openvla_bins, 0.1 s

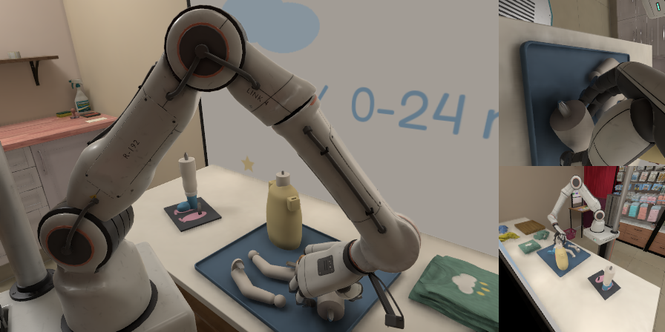R 189 303 762, 33 56 76, -94 15 29, 71, tips 22 20 176, 33 113 178, 9 114 178, -14 57 94, -30 56 85. Base. Camera 618, -6 -93 -37

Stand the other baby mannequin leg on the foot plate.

128 128 128 128 128 128 115 128 128 128 128 127 128 128 127 128 128 128 128 128 128 128 128 128 128
